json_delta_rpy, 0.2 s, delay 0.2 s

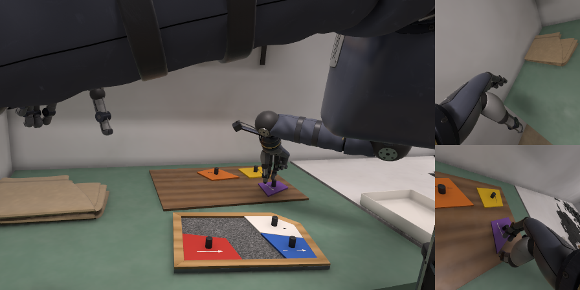R 260 -533 71, 0 0 -100, -20 -98 0, 30, tips 15 24 124, 24 69 126, 6 69 125, -10 40 66, -21 39 59. L 503 76 329, 0 0 -100, -100 0 0, 96, tips 15 12 123, 21 -106 124, 4 -106 125, -13 -107 122, -28 -104 102. Base. Camera 143 520 456, 26 -93 -27, -96 -29 7

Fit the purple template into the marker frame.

{"right": {"position": {"x": -4.4, "y": -19.4, "z": -2.5}, "rotation": {"roll": 0.1, "pitch": 0.2, "yaw": -2.6}}}
